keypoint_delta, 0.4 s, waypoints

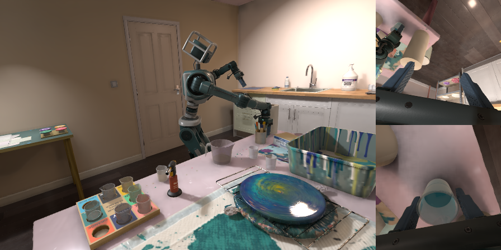R 573 502 1458, 0 100 1, -36 -1 93, 64. L 492 150 1759, 46 86 -20, 40 0 92, 87. Base. Camera 539, -2 26 96, 100 7 0

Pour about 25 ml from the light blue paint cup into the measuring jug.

R500502500497499507502499494 B500500500
